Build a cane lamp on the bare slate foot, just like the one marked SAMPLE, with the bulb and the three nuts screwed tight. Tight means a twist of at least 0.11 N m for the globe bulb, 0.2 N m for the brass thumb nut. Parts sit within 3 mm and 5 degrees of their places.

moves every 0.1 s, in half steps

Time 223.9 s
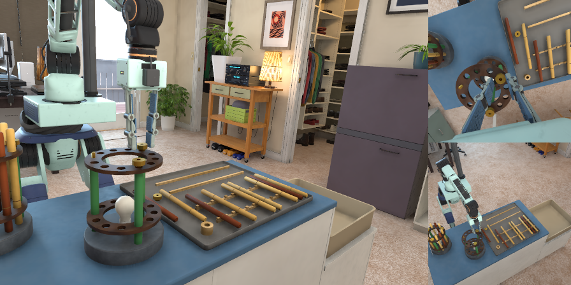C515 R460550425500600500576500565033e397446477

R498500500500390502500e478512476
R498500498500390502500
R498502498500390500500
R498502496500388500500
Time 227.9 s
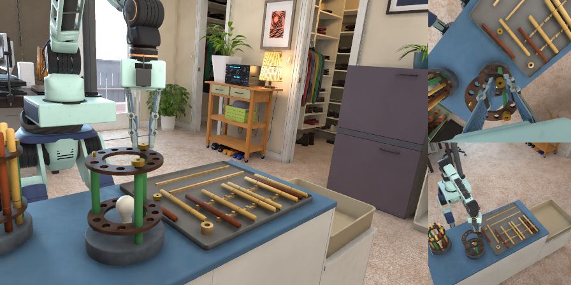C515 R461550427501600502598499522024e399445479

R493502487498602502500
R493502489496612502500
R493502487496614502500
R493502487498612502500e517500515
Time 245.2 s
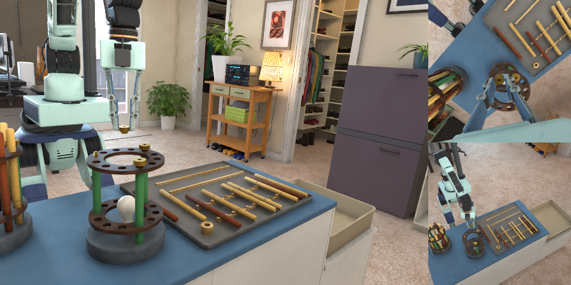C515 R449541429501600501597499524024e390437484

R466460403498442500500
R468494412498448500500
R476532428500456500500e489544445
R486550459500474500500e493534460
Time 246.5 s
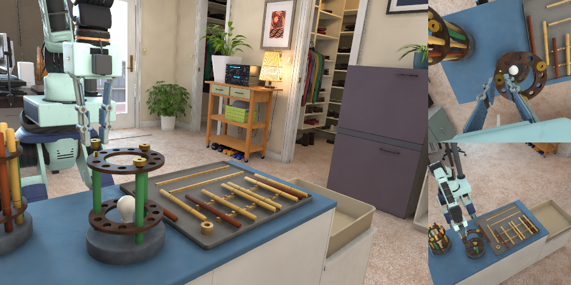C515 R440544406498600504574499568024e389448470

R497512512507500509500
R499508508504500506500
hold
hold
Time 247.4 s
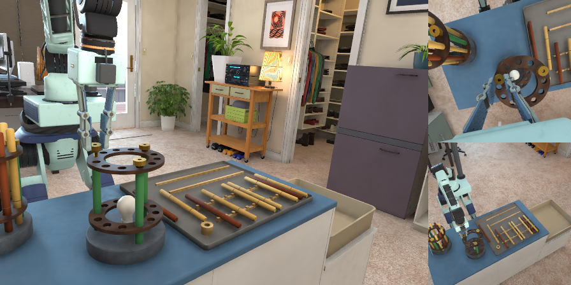C515 R440547408493599507574500568024e391451468

R500510502
R498512500
R498512498
R498510498
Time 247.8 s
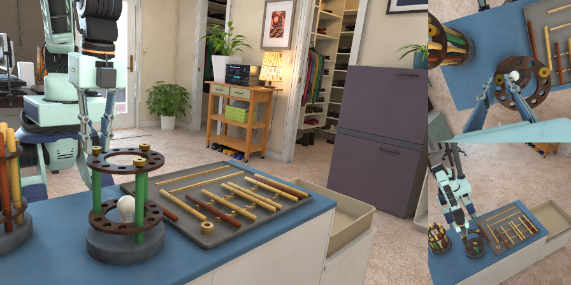C515 R440549409493600507574500568024e391451468

R500500498
hold
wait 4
R498502496
R498506498
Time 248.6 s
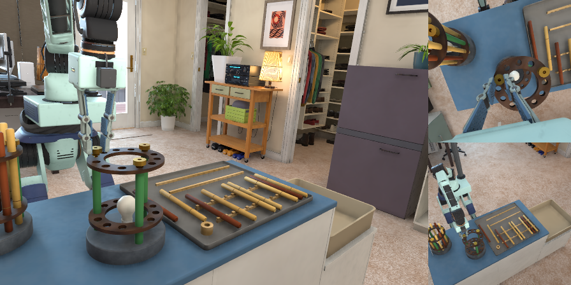C515 R440549409493599508574500568024e391451468

R498512498
R498516498
R500500498
hold
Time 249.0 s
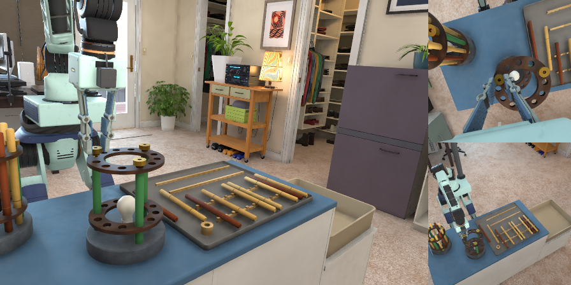C515 R440549409493599508574500568024e391451468

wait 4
R498502496
R498504496
hold
hold
R498506496
R498506498
hold
R500506500
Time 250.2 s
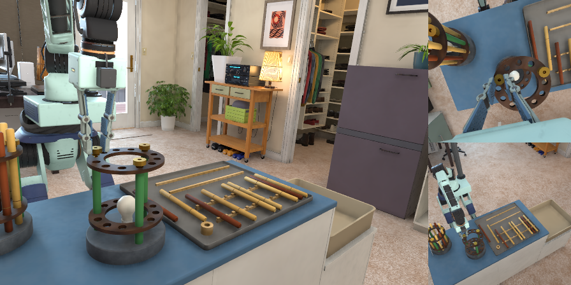C515 R440549409493599508574500568024e391451468

R500506500500502500500
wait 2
R500506498
hold
R498504500
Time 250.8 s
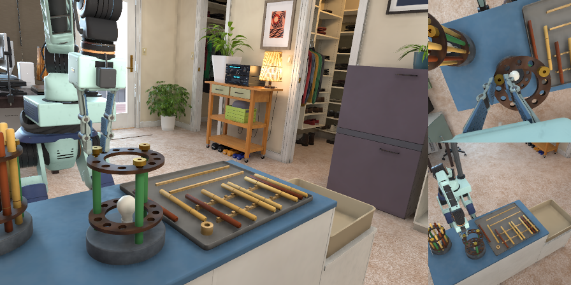C515 R440549409493599508574500567024e392451468

hold
R498506500
R500506502
hold
R502506502
hold
R502506500
R504506498
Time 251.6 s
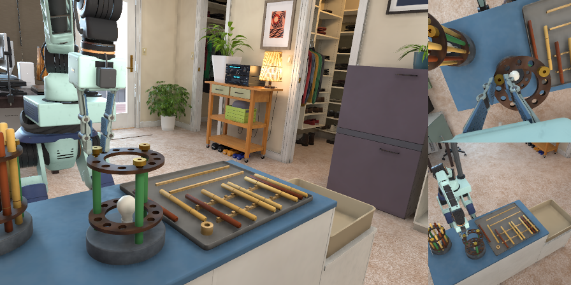C515 R440549409493599508574500567024e392451468

hold
R502506498
R502504496
hold
R499506494
R498506496
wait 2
R496504496
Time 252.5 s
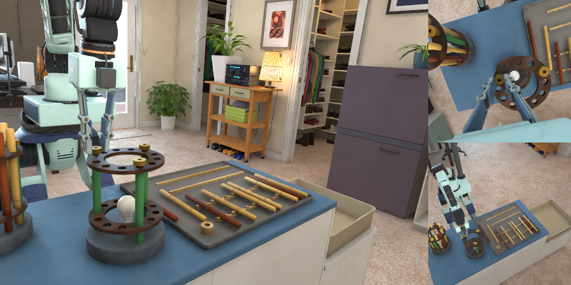C515 R440549409493599508574500567024e392452468

R494506499
R494506501
R496506500
R496506502
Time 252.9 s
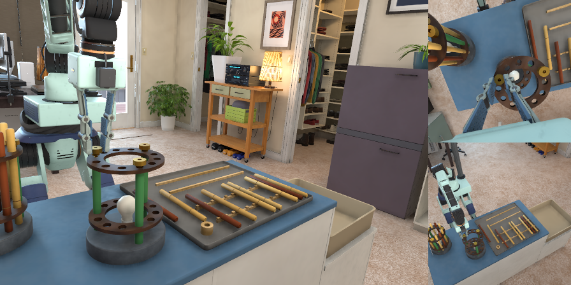C515 R440549409494600507574500567024e391451468

R494506504
R496506504
R499506506
R501506506
hold
R503508506
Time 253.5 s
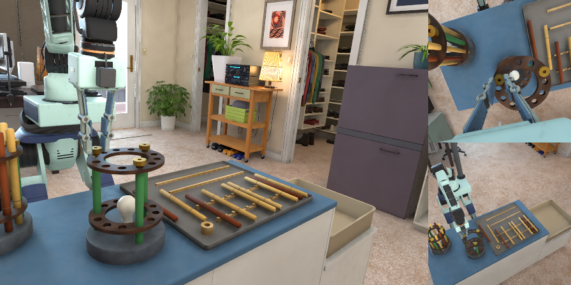C515 R440549409494600507574500567024e391451468

R504508506
R506506505
R506506503
R508508501
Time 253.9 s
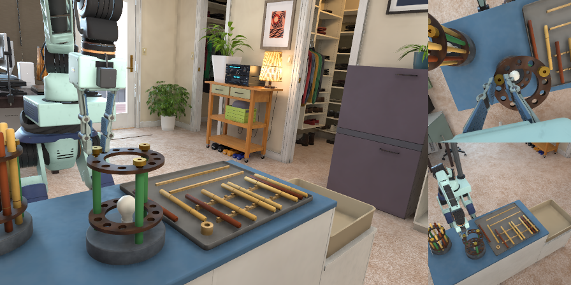C515 R440549409493600507574500567024e392451468

R510506501
R510506499
R510506497
hold
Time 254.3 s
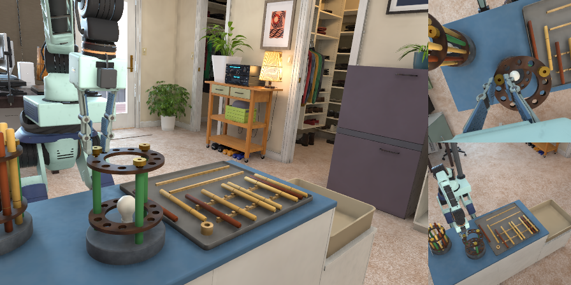C515 R440549409492599508574500567024e392452468

R506506497
R504506498
R502504500
R500506502
R500506502500498498500
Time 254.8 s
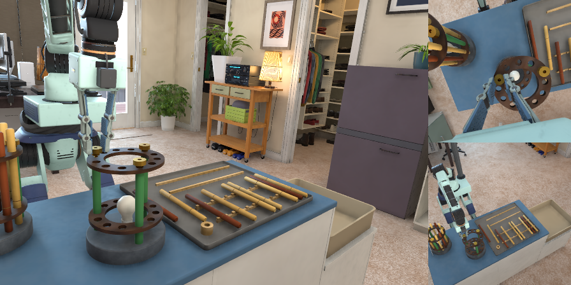C515 R440549409493599508574500567024e392451468

R498504502
R498506502
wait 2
R496506502
R494506501
hold
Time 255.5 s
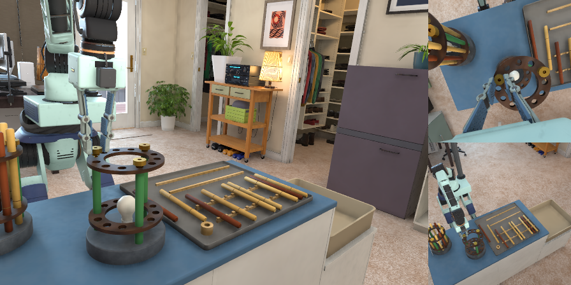C515 R440549409494600507574500568024e391451468

R490506503
hold
R486508503
hold
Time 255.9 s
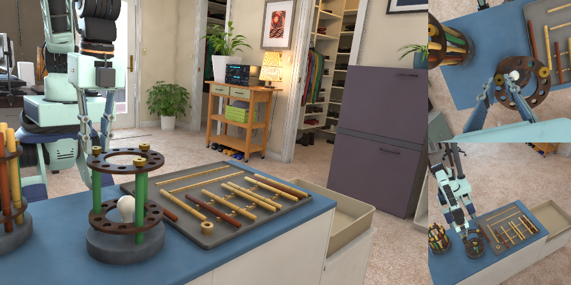C515 R440549409495600507574499568024e391450469

R490508501
R494506501500500502500
R496504500
R498502500500502502500
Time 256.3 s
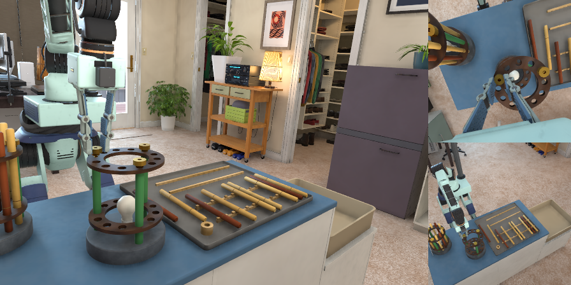C515 R440549409495600507574499568024e391450469

R500500498
R500502498
R502504498
R502506498
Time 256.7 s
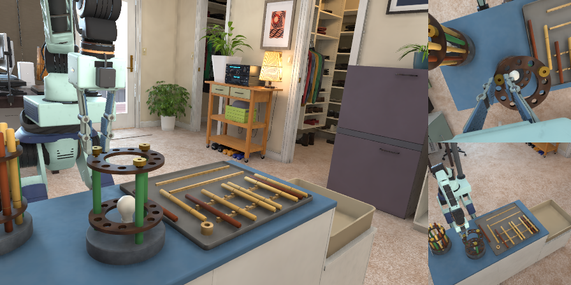C515 R440549409494600507574500567024e391451468

R502506500
hold
R500506500500498500500
R500506502
hold
R500506504
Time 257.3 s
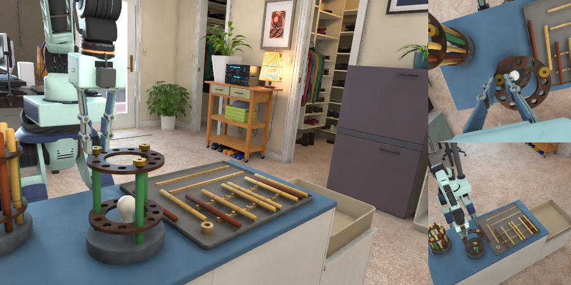C515 R440549409494600507574500568024e391451468

R501506506
R499506508
R501506510
R501506512
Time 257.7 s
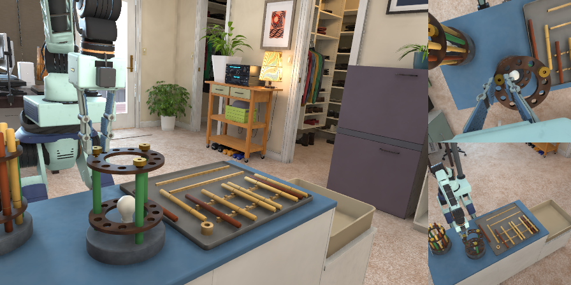C515 R440549409494600506574500568024e391450469

R501508516
hold
R501506512
R501506508504498502500
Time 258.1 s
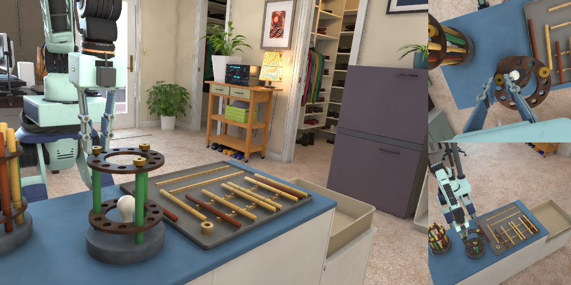C515 R439549409494600506574501567024e391449469

R504506504
R504506502
R504506500502498500500
hold
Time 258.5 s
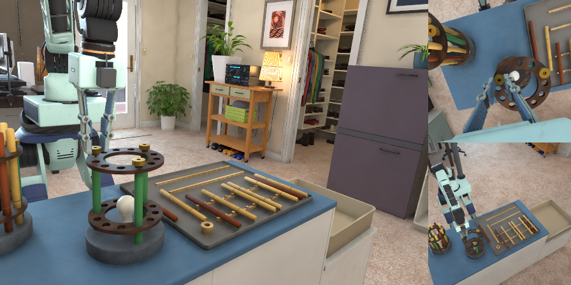C515 R439549409493600507573500568024e391450469

R502506500
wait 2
R502506502
R504506502
R506506501
R508506501
R510506503
R512506503
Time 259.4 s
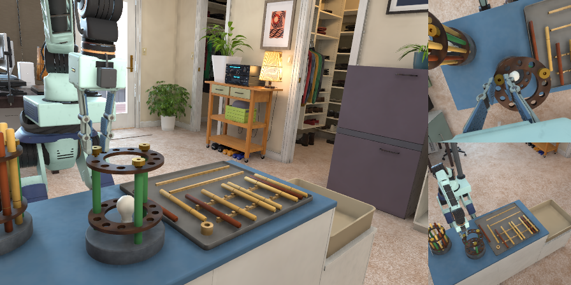C515 R439549409493600507573500569024e392451469

R514506503
R516506503
hold
R512506503
R508506503500498498500
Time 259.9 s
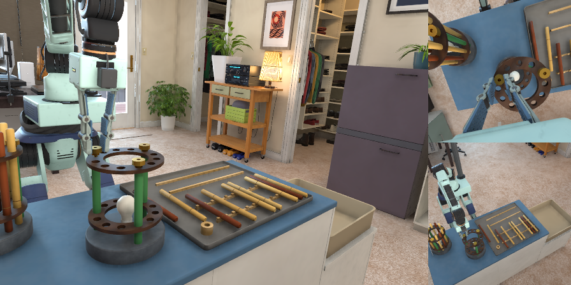C515 R440549409492599507573501568024e392451469

R506506503
R502504504500498498500
R500506504
hold
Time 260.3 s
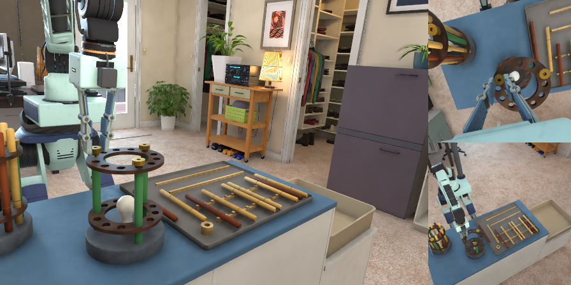C515 R439549409493600506572501569024e391450469

R498506504
R498506502
hold
R500506502
R500506500
hold
R502506500
R504506496
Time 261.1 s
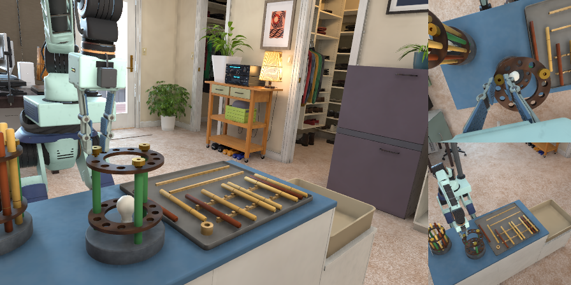C515 R439549409493600506572500569024e391450469

hold
R503506494
R505506490
R505506488
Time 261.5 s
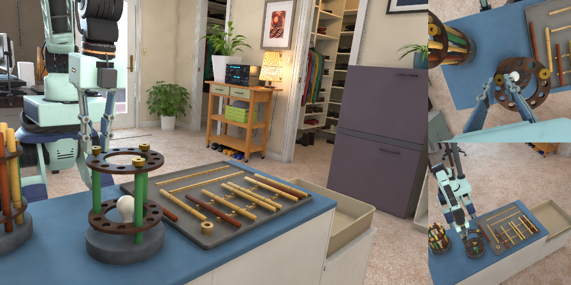C515 R440549409493599508572500569024e392452468

R505506490
R506504496
R504504500
R502504502
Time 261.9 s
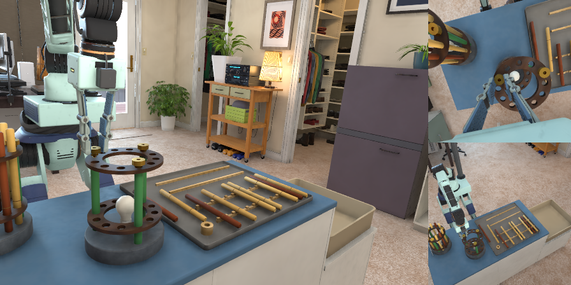C515 R439549408493599507572500569024e392451468

R502504504
R500504504
R500506504
hold
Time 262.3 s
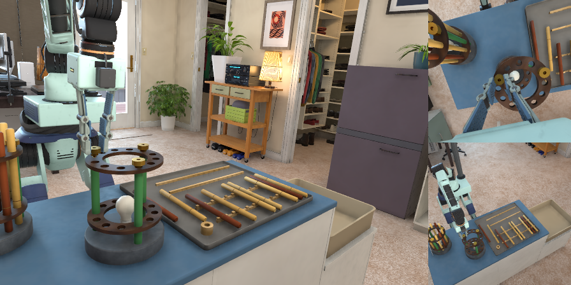C515 R439549408493600506572500569024e391451469

hold
R500506502502498500500
hold
R498506500
R498506500500500500500
R496506498
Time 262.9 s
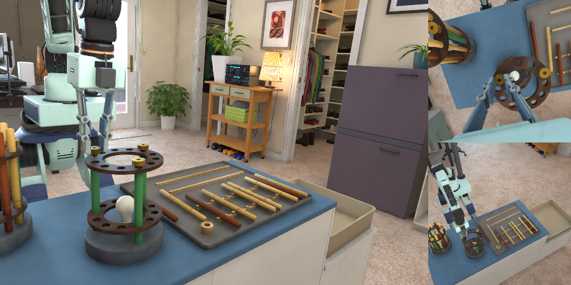C515 R439549408493600507572500570024e391451468

R496506496
R494508495
R491506493
R487506493
R487506491
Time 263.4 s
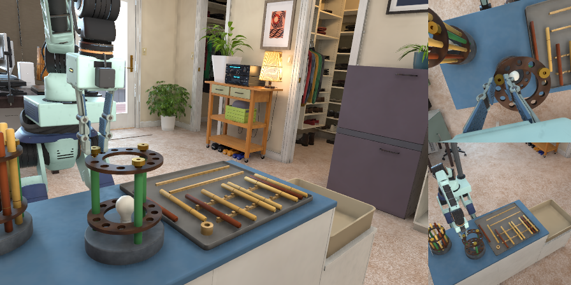C515 R439549408494600507572499570024e391451468

hold
R492506495
R494506497498502502500
R494506499
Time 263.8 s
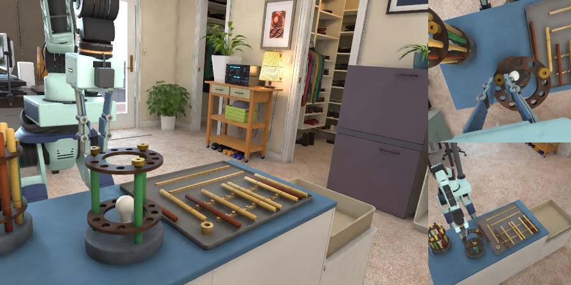C515 R439549408494600507572499570024e391451468

R496506498
R496506498
R498506500
R500506500
R500506502
R502508502
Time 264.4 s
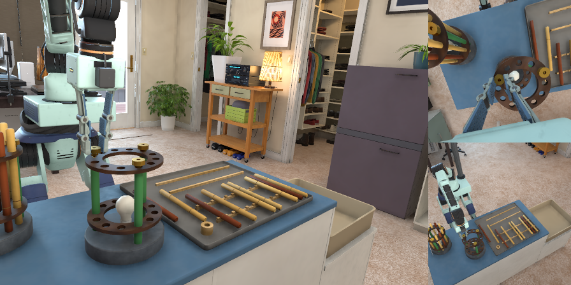C515 R439550408494600507572500569024e391451468

R502506502
R500506502
R498506502
hold
R496506504
R494508504
R492506505
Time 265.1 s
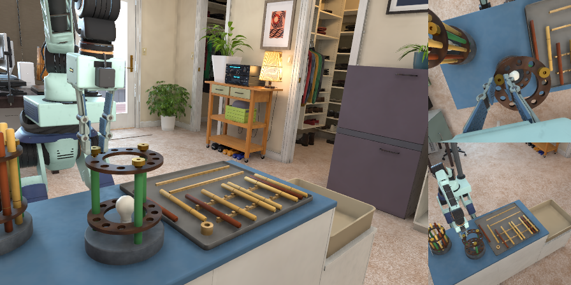C515 R439550408494600506572500569024e391450469

R491506507
R489506509
R489508509
hold
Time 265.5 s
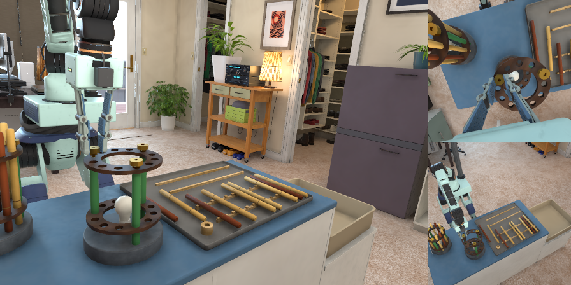C515 R438549409495600506572500569024e390449469

R496506504
R498506504
R500508502
R500506500
